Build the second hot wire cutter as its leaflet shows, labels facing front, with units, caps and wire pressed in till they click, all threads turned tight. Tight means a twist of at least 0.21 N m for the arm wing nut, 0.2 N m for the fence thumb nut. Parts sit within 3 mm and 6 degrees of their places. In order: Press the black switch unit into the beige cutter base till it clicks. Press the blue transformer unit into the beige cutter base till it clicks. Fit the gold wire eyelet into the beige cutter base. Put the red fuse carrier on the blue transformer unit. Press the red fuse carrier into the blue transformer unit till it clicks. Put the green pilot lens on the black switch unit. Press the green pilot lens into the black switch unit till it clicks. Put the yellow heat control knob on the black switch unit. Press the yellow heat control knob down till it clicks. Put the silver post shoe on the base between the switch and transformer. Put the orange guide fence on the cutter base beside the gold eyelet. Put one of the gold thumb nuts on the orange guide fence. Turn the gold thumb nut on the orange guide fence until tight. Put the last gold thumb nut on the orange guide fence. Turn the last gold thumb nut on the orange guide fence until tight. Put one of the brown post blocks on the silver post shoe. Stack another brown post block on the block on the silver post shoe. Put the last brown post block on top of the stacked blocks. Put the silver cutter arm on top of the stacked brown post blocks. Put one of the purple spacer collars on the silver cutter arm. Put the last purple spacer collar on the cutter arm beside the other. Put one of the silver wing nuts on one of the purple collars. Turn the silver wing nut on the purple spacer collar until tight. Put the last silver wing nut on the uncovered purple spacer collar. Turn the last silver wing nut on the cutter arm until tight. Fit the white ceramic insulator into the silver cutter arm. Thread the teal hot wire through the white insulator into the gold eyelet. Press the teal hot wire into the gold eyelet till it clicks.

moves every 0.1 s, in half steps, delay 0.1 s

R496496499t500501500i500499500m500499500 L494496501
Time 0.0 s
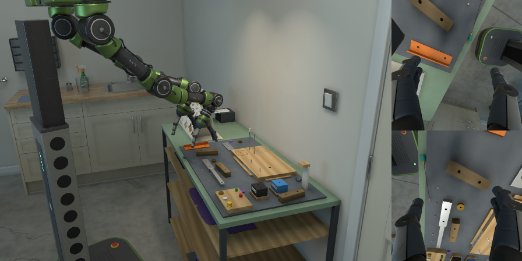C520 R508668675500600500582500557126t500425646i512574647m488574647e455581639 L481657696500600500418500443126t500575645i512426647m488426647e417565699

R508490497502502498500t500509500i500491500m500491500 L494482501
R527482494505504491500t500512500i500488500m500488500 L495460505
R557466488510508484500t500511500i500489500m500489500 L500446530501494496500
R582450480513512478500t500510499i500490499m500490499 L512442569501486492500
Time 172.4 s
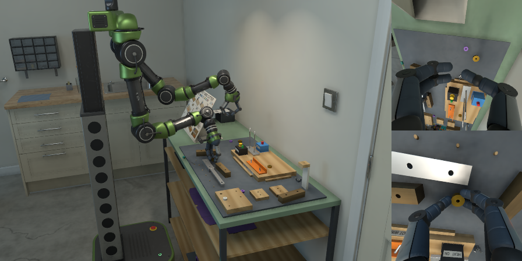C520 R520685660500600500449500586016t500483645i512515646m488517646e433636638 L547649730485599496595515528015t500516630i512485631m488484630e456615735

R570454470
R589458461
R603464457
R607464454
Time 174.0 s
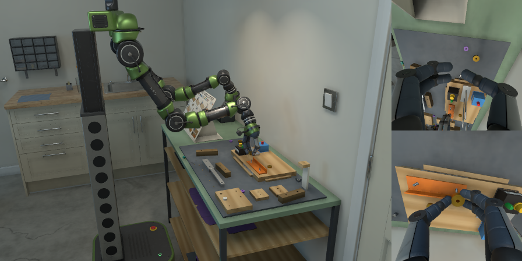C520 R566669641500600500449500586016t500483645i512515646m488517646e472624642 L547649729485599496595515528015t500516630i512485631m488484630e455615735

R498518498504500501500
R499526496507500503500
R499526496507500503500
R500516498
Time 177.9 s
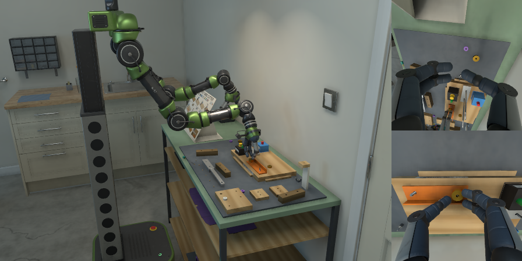C520 R566674640500600500464500593019t500481645i512517647m488517647e475623642 L547649729485599496595515528015t500516630i512485631m488484630e455615735

R498512502t500504500i500495500m500495500
R496522501500508500500t500504500i500495500m500495500
R496520501500544500500t500504500
R496514499500584500500t500502499i500498499m500498499
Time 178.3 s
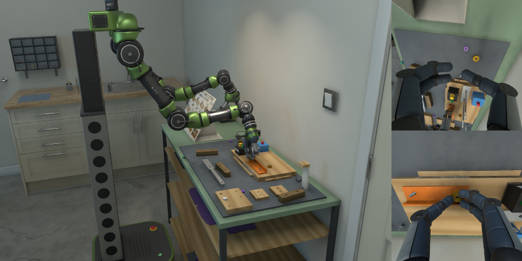C520 R566675641501600498467502594009t500486645i512512646m488512646e475623643 L547649730485599496595515528015t500516630i512485631m488484630e455615735

R496512499500614500500t500510496i500492497m500492497
R495510497500620502500t500517492i500487495m500486495
R495498495498588502500t500521489i500485493m500484493
R496486499498540502500t500521489i500487494m500487494
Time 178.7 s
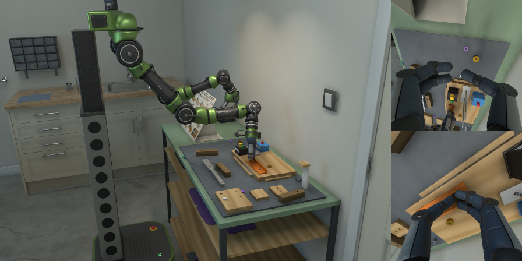C520 R566676640500600499529501596000t500490643i512503643m488503643e484616644 L547649730485599496595515528015t500516630i512485631m488484630e456615735

R497482505500476500500t500515492i500494497m500494497
R499482506502424500500t500510495i500497499m500497499
R497492505500394500500t500507497i500498500m500498500
R498496500500382500500t500494504i500509504m500509504
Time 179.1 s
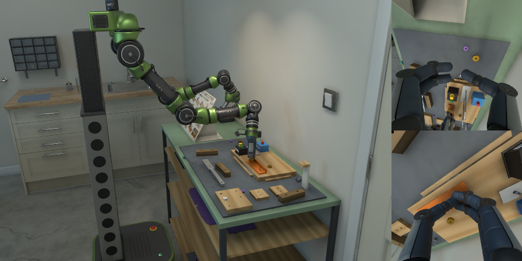C520 R566674641500600499513501599000t500495641i512501642m488501642e484616644 L547649730485599496595515528015t500516630i512485631m488484630e455616735

R500498498498406498500i500509504m500509504
R500498498498446498500
R498498500500480498500
hold
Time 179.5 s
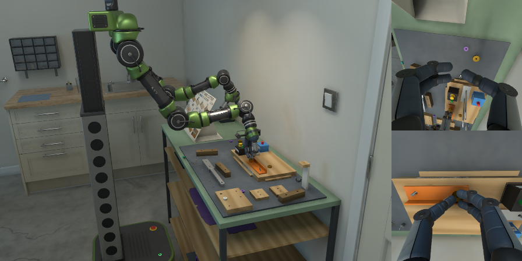C520 R567674640500600498464502593002t500490645i512509646m488509646e475623643 L547649729485599496595515528015t500516630i512485631m488484630e455615735

hold
hold
R498496500500484500500
R498498500500468500500
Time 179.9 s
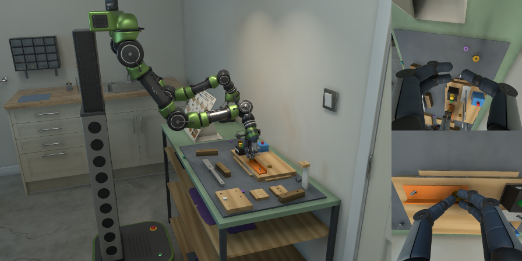C520 R566674641501600499463502593003t500489645i512510646m488510646e474623643 L547649730485599496595515528015t500516630i512485631m488484630e455615735

R498498500500454500500
R498498500500448498500
R498498500500428500500
R498498502500406500500
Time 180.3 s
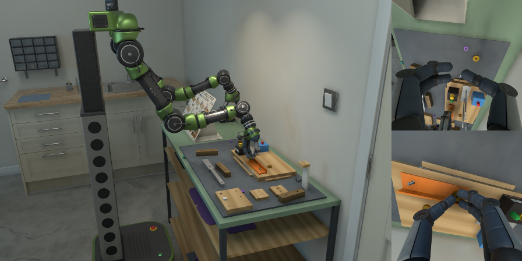C520 R566674641501600499439501579003t500489645i512510646m488510646e470625642 L547649729485599496595515528015t500516630i512485631m488484630e455615735

R498498502500388498500
R500498502500388498500
R500508500499420496500
R500516500500466498500
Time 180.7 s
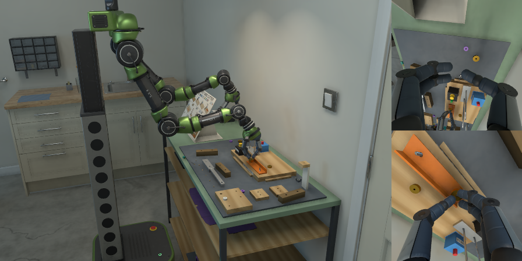C520 R567674641501600499404501527003t500489645i512510646m488510646e464629638 L547649729485599496595515528015t500516630i512485631m488484630e455615735

R498516500500528498500
R496512501502576500500
R496510501500606500500m500500501
R498510498500618500500
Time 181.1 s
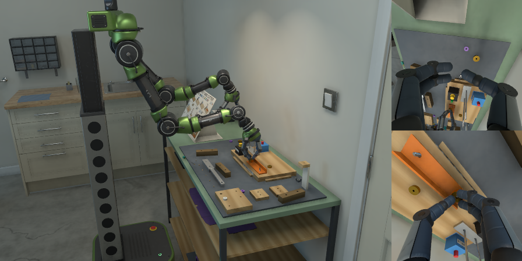C520 R566676641502600500410502543003t500488646i512508645m488509645e464628638 L547649730485599496595515528015t500516630i512485631m488484630e456615735

R498510498498622500500i500502502
R496510499498624500500i500503502m500502502
R496510499498624500500
R495510497498624500500i500504503
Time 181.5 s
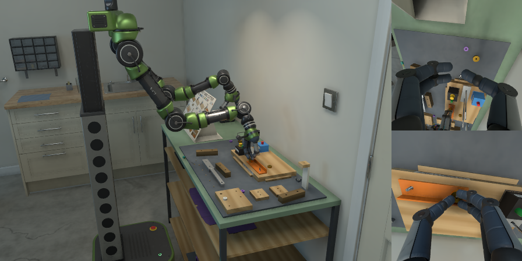C520 R566676641501600499460501592003t500488646i512508645m488508645e472624642 L547649730485599496595515528015t500516630i512485631m488484630e456615735

R493510497498624500500m500503503
R493508497498618500500t500502500i500505503
R493498497498584502500i500506503m500504503
R493490497498538502500
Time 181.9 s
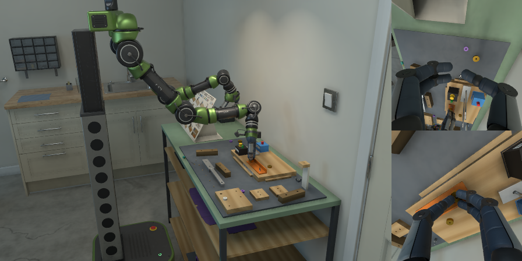C520 R566675641501600499529500596003t500488646i512507646m488508646e484616644 L547649730485599496595515528015t500516630i512485631m488484630e456615735

R496488499498476502500t500502499i500506502m500504502
R496490499498426500500
R496492501498394500500t500499500i500499499m500500499
R496494501498382498500t500499500m500499498
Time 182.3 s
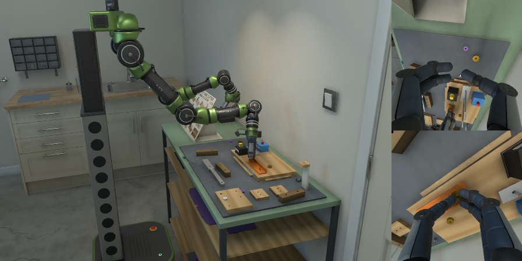C520 R566674641500600499513501599005t500490645i512513648m488512648e484616644 L547649729485599496595515528015t500516630i512485631m488484630e455615735

R498496500498380498500i500497498m500498498
R500498500498380498500i500498499m500499499
R500500500498380498500
R500500502500380498500
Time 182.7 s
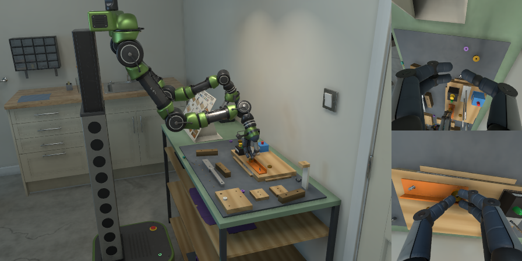C520 R566674641500600499444501583004t500489645i512511647m488510646e472624642 L547649730485599496595515528015t500516630i512485631m488484630e455615735

R498498502500380498500
R498498502500388498500
R498508500500422498500
R498518500502466498500
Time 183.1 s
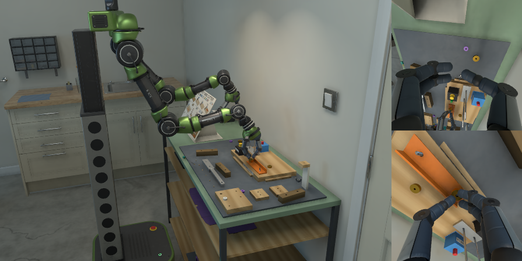C520 R567674641501600499404501527004t500489645i512510647m488510646e464629638 L547649729485599496595515528015t500516630i512485631m488484630e455615735

R498516498502526500500
R498512498502576500500
R498510498500608500500
R498510498500620500500m500500501
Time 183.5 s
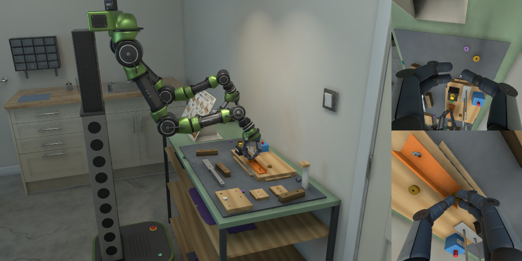C520 R566676641501600500410501543004t500488645i512509646m488510646e464629638 L547649730485599496595515528015t500516630i512485631m488484630e456615735

R498510498498622500500
R496510499498624500500i500502502
R496510499498624500500
R495510497498624500500i500503502m500501502
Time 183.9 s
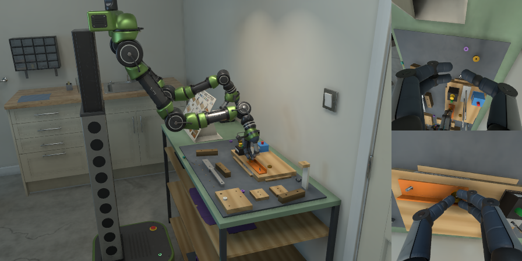C520 R566676641501600500460501592004t500488646i512508645m488509646e472624642 L547649730485599496595515528015t500516630i512485631m488484630e456615735

R495510497498624502500t500502500i500504502
R493508497498616502500
R493498497498582502500m500502502
R492488497498544502500i500505503
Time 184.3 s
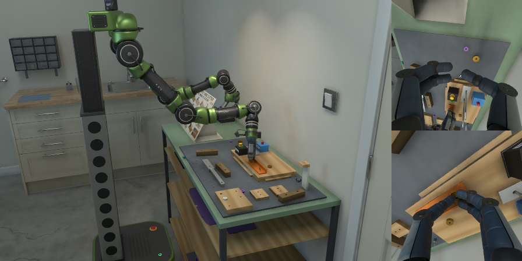C520 R566676641501600499529500596004t500488646i512508646m488509646e485616644 L547649730485599496595515528015t500516630i512485631m488484630e456615735

R492488497t500502499m500502502
hold
R496492499498502500500t500500499i500499499m500500499
R496494501t500499500i500498498
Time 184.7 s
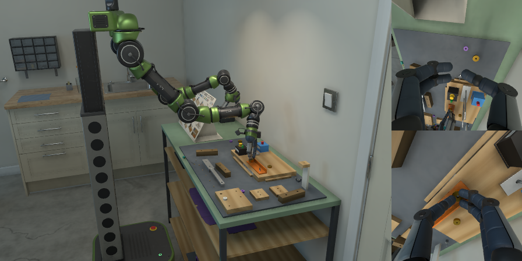C520 R566674641500600499540501592005t500490645i512512648m488511648e487614644 L547649729485599496595515528015t500516630i512485631m488484630e455615735

Rm500499498
R498498500500494500500i500499499
R500498500500460500500
R500498500500422500500
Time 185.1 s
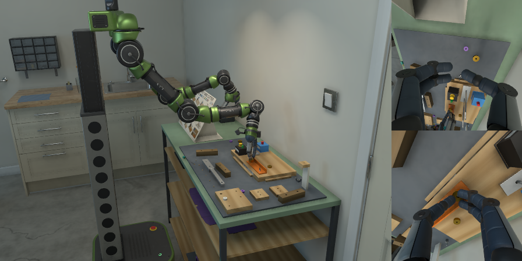C520 R566674640500600499538501593004t500489645i512510647m488510646e487614644 L547649730485599496595515528015t500516630i512485631m488484630e455615735

R498498502500394500500
R498498500498382498500
R498498500498380498500
R498498502498380498500
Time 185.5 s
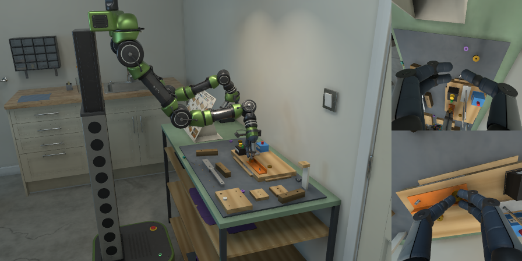C520 R566674641500600499477501597004t500489645i512510647m488510646e478620643 L547649730485599496595515528015t500516630i512485631m488484630e455615735

R500498502500380498500
R500498502500380498500
R498498500500380498500
R498500500500388498500
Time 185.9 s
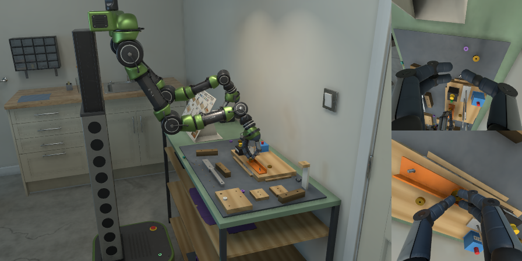C520 R567674641501600499418501557004t500489645i512510647m488510646e467627640 L547649730485599496595515528015t500516630i512485631m488484630e455615735

R498508500500420498500
R498518500502466498500
R498516500502526498500
R496510501502576500500
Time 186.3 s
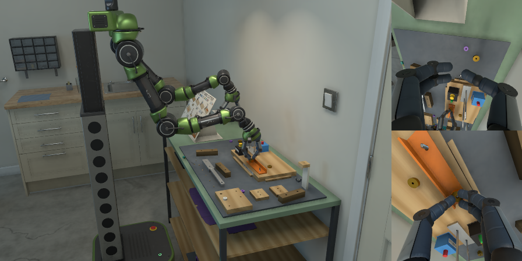C520 R567675641502600499402502520004t500489645i512510646m488510646e462629637 L547649729485599496595515528015t500516630i512485631m488484630e455615735

R498510500500608500500m500500501
R498508500500620500500
R498508498498622500500i500502502
R498508498498624500500i500503502m500501502
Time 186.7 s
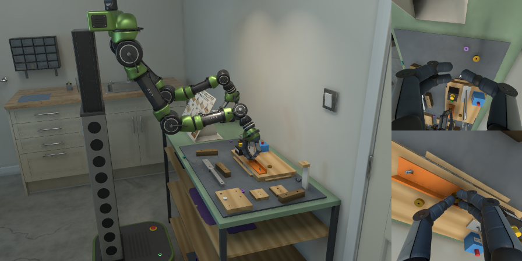C520 R566676641501600500430501572003t500488646i512508645m488509645e467627640 L547649730485599496595515528015t500516630i512485631m488484630e456615735

R496508499498624500500t500501500
R496508499498624500500i500504502m500502502
R495508497498624500500
R493506497498616502500i500505503
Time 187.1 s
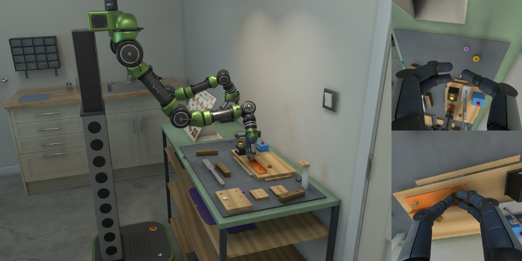C520 R566676641501600499495501600003t500488646i512508646m488508646e478620644 L547649730485599496595515528015t500516630i512485631m488484630e456615735

R493498497498582502500m500503503
R493488497498538502500t500502500i500505503
R496488499498476502500i500506502m500503502
R498490498498426500500t500500499i500503501
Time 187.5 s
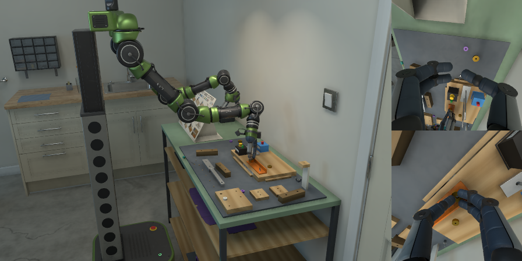C520 R566675641500600499537501593005t500489646i512511648m488511648e487614644 L547649730485599496595515528015t500516630i512485631m488484630e456615735

R496494501498394500500t500499500i500499499m500500499
R496494501498384498500i500497499m500498499
R498496500498382498500i500497498m500498498
R500498500500380498500i500498499m500499499
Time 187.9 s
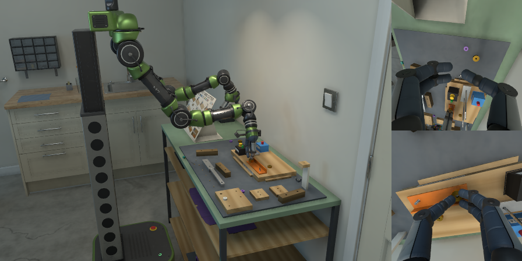C520 R566674641500600499477501597005t500489646i512511648m488511648e478620644 L547649730485599496595515528015t500516630i512485631m488484630e455615735

R500498500500380498500
R498498502500380498500
R498498502500380498500
R498500502500386498500
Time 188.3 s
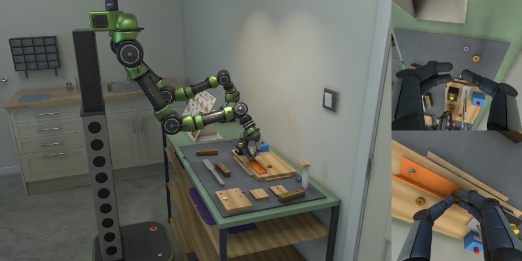C520 R567674641501600499418501557004t500489646i512510647m488510647e467627640 L547649729485599496595515528015t500516630i512485631m488484630e455615735

R500508500500420498500
R498518500500466498500
R498516498500528498500
R496510499500576500500
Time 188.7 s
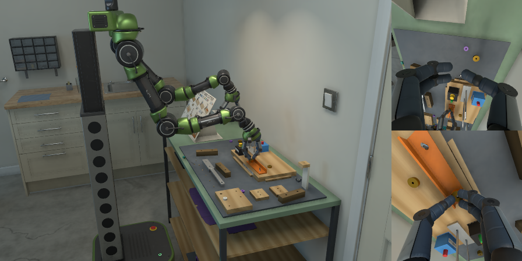C520 R567675641502600499402502519004t500489646i512510646m488510646e463629637 L547649729485599496595515528015t500516630i512485631m488484630e455615735

R496510499500608500500
R498510498500620500500i500502501
R498508498500624500500i500503501
R498508498500624500500i500503502
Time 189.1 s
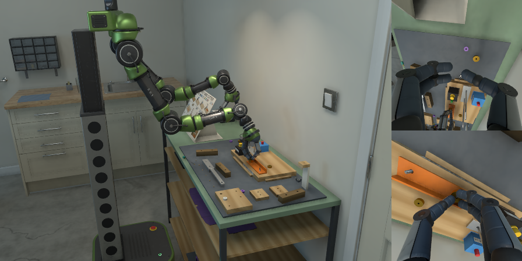C520 R566676641501600499430501572003t500488646i512508645m488509646e467627640 L547649730485599496595515528015t500516630i512485631m488484630e456615735

R496508499498624500500i500504502m500502502
R496508499498622500500t500501499
R494508499498622502500i500505502
R493506497498616502500
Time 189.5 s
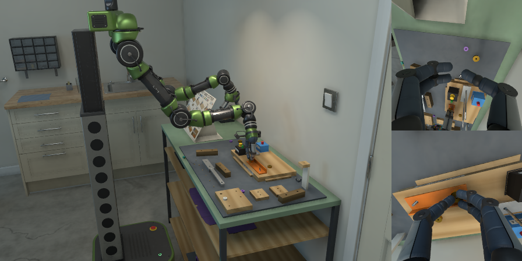C520 R566676641501600500495501600003t500488646i512508645m488509646e478620644 L547649730485599496595515528015t500516630i512485631m488484630e456615735

R493496497498584502500m500503502
R492488497496538503500t500502500i500506503
R494486499498476502500t500502500i500506503m500503502
R496488499498426500500t500501500i500503501
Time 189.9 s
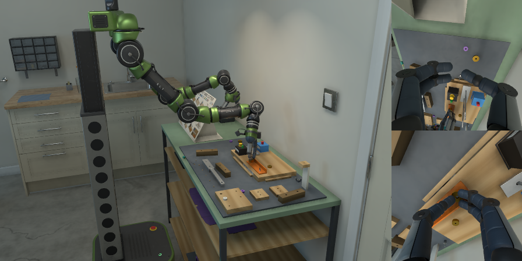C520 R566675641500600499536501593005t500489645i512512648m488511647e487614644 L547649730485599496595515528015t500516630i512485631m488484630e456615735

R498492500498396500500t500499500i500498499m500499499
R498496500498384498500t500499500
R498498500498380498500i500497499
R498498500500380500500i500498499
